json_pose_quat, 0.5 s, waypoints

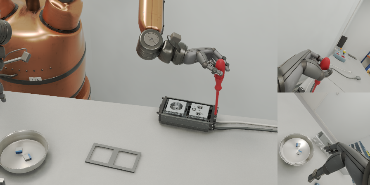R 595 112 142, 0 0 -100, 100 0 0, 81, tips 13 -10 103, 18 89 104, 3 90 105, -11 90 102. L 424 713 226, 59 75 -28, 78 -62 0, 10, tips 15 -23 104, 14 -52 104, 5 -38 56, -9 -35 49. Camera 1453 639 987, -76 -12 -64, -16 99 0
{"right": {"position": [0.595, 0.112, 0.142], "rotation": [0.000, 0.707, 0.707, 0.000], "gripper": 0.081, "thumb": [0.013, -0.010, 0.103], "index": [0.018, 0.089, 0.104], "middle": [0.003, 0.090, 0.105], "ring": [-0.011, 0.090, 0.102]}, "left": {"position": [0.424, 0.713, 0.226], "rotation": [0.261, -0.721, -0.350, -0.539], "gripper": 0.010, "thumb": [0.015, -0.023, 0.104], "index": [0.014, -0.052, 0.104], "middle": [0.005, -0.038, 0.056], "ring": [-0.009, -0.035, 0.049]}}

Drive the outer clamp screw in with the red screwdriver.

{"left": {"position": [0.426, 0.710, 0.220], "rotation": [0.359, -0.637, -0.493, -0.471], "gripper": 0.007, "thumb": [0.012, -0.025, 0.105], "index": [0.013, -0.053, 0.106], "middle": [0.005, -0.037, 0.062], "ring": [-0.009, -0.034, 0.056]}}
